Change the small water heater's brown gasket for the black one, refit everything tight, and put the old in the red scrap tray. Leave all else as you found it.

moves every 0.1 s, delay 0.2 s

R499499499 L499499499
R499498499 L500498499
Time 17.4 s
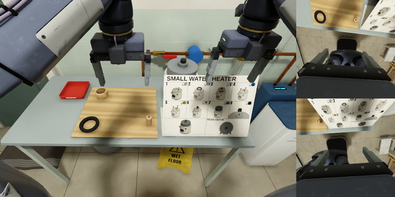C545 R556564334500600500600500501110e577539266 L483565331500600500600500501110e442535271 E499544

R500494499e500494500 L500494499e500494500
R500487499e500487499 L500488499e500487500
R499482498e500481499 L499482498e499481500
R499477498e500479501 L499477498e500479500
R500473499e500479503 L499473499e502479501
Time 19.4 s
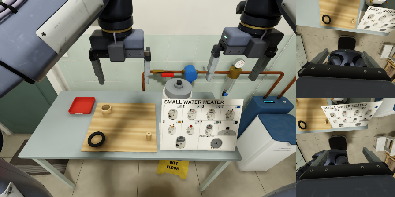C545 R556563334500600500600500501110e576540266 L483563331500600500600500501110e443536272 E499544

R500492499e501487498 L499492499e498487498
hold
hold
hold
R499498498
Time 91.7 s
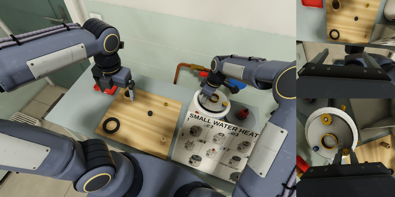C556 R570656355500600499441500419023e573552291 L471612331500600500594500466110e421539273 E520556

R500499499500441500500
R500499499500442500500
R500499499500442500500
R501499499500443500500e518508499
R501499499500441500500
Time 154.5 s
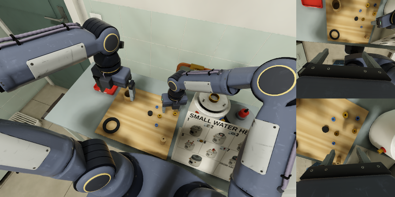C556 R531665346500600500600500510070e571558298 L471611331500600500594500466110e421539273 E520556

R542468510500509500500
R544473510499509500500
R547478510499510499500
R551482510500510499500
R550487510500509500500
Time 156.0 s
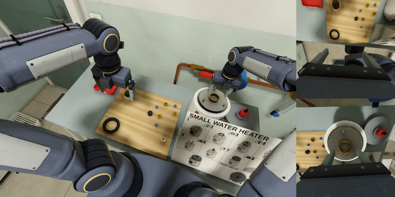C556 R585649359500600500596500471070e591557287 L471611331500600500594500466110e420539273 E520556

R499520499
R500522498
R500518499
R500511499
R500504499
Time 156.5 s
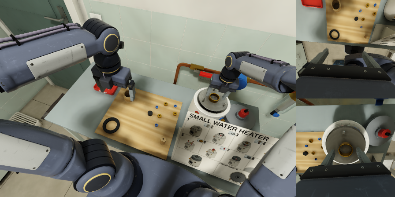C556 R585656359500600500596500471070e592560290 L471611331500600500594500466110e421539273 E520556

hold
hold
R499499499500500500467
hold
hold
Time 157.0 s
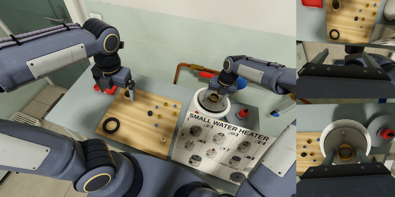C556 R584659359500600500596500471070e592561291 L471611331500600500594500466110e420539273 E520556

hold
hold
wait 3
R500491499
R500482499e503496494
R500477500
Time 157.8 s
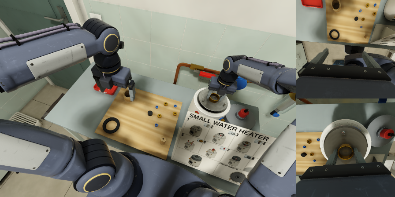C556 R584658359500600500596500471050e592561291 L471611331500600500594500466110e420539273 E520556

R500477499
R499484499
hold
hold
hold
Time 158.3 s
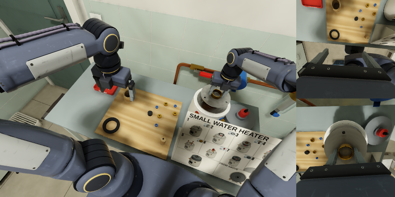C556 R584650359500600500596500471050e592558288 L471611331500600500594500466110e420539273 E520556

hold
R500488499 L512502501
R500479499 L527505505
R501473500 L539507508
R501471499 L546508510500499500500
R500465499 L549509510
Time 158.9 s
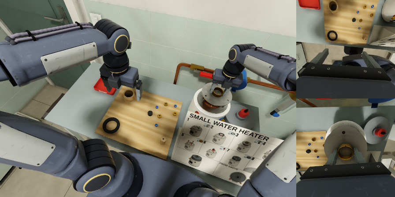C556 R584645359500600500596500471050e592557287 L479613333500600500594500466110e425537276 E520556

R500459498 L550509510501499499500
R506458495 L551509511
R515465489 L549509511e548499521
R528472482 L551510511500499499500
R538480475 L550510510
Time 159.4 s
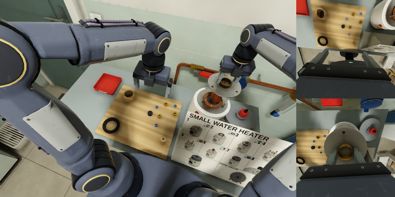C556 R587626357500600500596500471050e590552281 L506618339500600500595500467110e448532290 E520556

R544488472 L550510511
R545494470 L550510511501499500500
R544502470 L550510512
R543509471 L549510512
R542515471 L549511512500499499500
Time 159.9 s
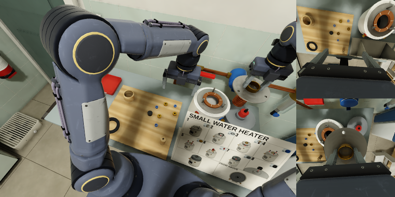C556 R610620342500600500596500471050e596547266 L536625346499600500595501469110e478538302 E520556

R540519472 L548512512
R538521472 L548513512
R536521473 L548514512501499499500
R528516478 L546515512
R521511483 L545518511
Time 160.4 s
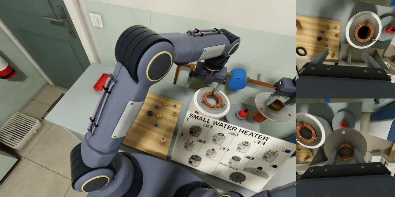C556 R631631329500600500596500471050e600548260 L561631352499600499595501470110e497549309 E520556

R511504491e508506498 L540522510500499499500
R502499497 L532525509
L518524505
L506521501
L500512500
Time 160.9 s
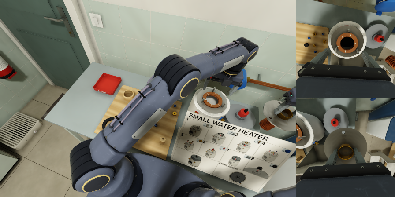C556 R638636323500600500596500471050e604550257 L582643358499600499596500472110e516571315 E520556

hold
hold
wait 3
R497497500 L497498499
hold
hold
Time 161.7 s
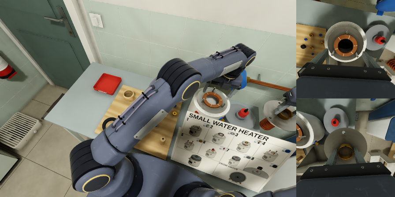C556 R638636323500600500596500471050e604550257 L584648358500600500596500472110e519574315 E520556

hold
L499508501
L500518501
L500524501
L499524500
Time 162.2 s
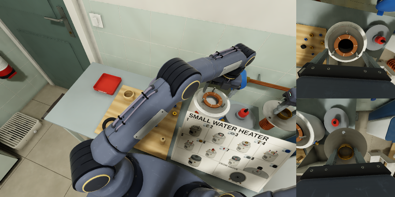C556 R638636323500600500596500471050e604550257 L583650358500600500596500472110e519576316 E520556

L498521499
L498517498
L499509499
L499503500
hold
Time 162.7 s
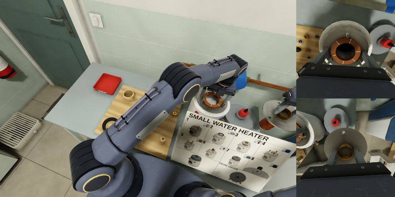C556 R638636323500600500596500471050e604550257 L584661359500600500596500472110e520579317 E520556

L498499499
L498499499500500500475
hold
hold
hold
hold
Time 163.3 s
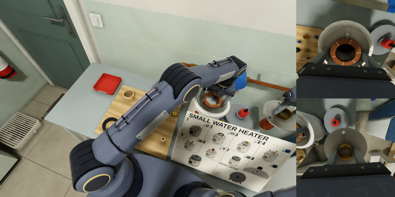C556 R638636323500600500596500471050e604550257 L584662359500600500596500472110e521580317 E520556

hold
hold
hold
L498489499
L498478499
L499469499
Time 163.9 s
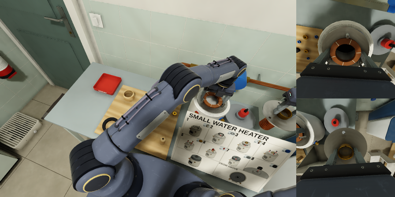C556 R638636323500600500596500471050e604550257 L584662359500600500596500472099e521580317 E520556

L497468499
L489473502500499500500
L478480507500497500500
L463488512500495500500
L453494515500494500500
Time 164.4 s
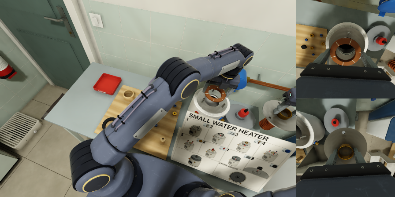C556 R638636323500600500596500471050e604550257 L581648360500600500596500473099e518574316 E520556

L448498517500494500500
L447501518500493500500
L446503518500493500500
L448504517500494501500
L448505517500494501500
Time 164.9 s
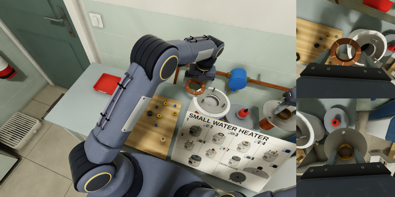C556 R638636323500600500596500471050e604550257 L556646369501600500599500484099e502560319 E520556

L447505518500493500500
L448506518500493500500
L447507518500493500500
L448507518500494500500
L448507518500494500500
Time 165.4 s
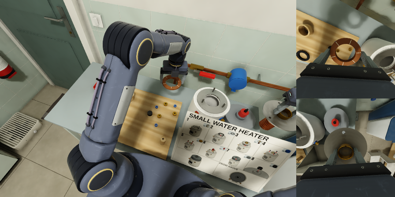C556 R638636323500600500596500471050e604550257 L525650380500600500600500498099e485553324 E520556

L448508518500493500500
L449509518500493500500
L449510519500494500500
L450510518500494500500
L450510519500493500500
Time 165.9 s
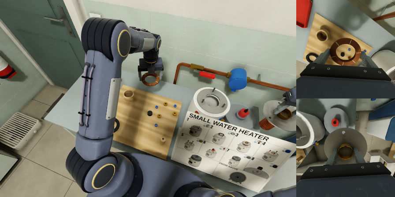C556 R638636323500600500596500471050e604550257 L500655390500600500600500509099e475553328 E520556

L450511519501493500500
L450512519501494500500
L450512519500494500500
L451512519500493501500
L450513519500493501500
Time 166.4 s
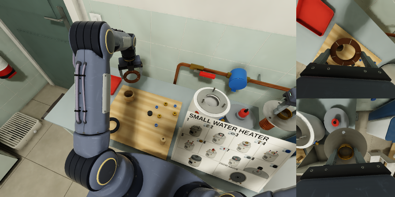C556 R638636323500600500596500471050e604550257 L473661400500600500598500521099e464558335 E520556

L450514519501493500500
L450515520501493500500
L452516519500494500500
L453518518500494500500
L456522516501494500500
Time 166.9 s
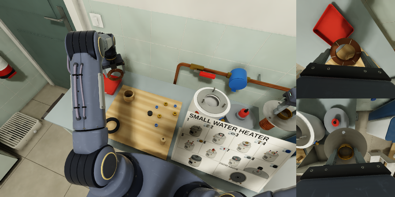C556 R639636323500600500596500471050e605550257 L446669412500600500594500534099e453570343 E520556

L464524513501495500500
L478524508501496500500
L490521503
L498511500
hold
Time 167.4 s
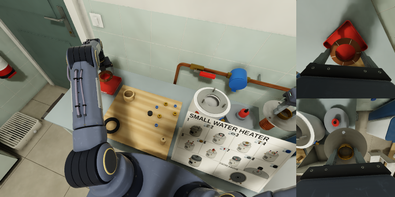C556 R639636323500600500596500471050e605550257 L428683419500600500591500542099e443589350 E520556

L501499499
L500499499
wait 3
L501499499
hold
hold
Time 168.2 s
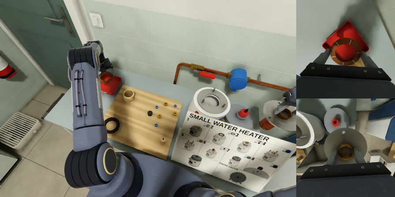C556 R639636323500600500596500471050e605550257 L428684419500600500591500542099e443589350 E520556

hold
L501509498500499500500
L502518498
L502525498
L501526498
L500524498
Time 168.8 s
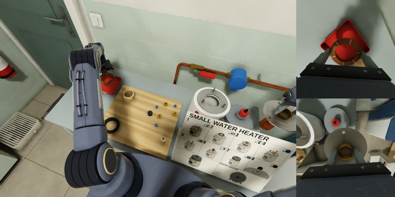C556 R639636323500600500596500471050e605550257 L429689419500600500590500543099e444593352 E520556

L499519499
L500514499
L500510499
hold
hold
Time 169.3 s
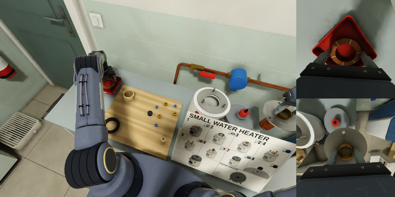C556 R639636323500600500596500471050e605550257 L429701418500600500590500543099e443601353 E520556

hold
hold
L499500499500500500514
hold
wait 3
L500499499
